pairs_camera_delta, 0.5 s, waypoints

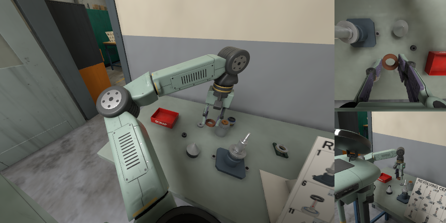R 193 38 489, 0 78 62, -91 -26 33, 40. Base. Camera 480, 0 -78 -62

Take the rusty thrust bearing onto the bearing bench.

position x=-5 y=+77 z=+73 rotation rx=+0.1 ry=+0.1 rz=-0.1 grip=-11 | base forward=+0 left=+0 turn_left=+0.0
